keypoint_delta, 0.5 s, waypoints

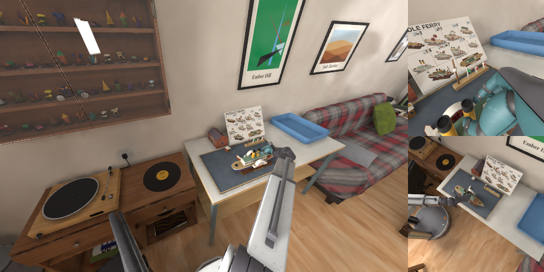R 408 657 729, -54 73 42, 61 0 79, 12, tips 15 26 122, 15 69 123, 6 36 85, -8 31 77, -18 32 68. Base. Camera 812, 0 58 81, 100 0 0

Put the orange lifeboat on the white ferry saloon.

R456425528543535481541536471t500500500i500500500m500500501r500500501l500500502 B500500500
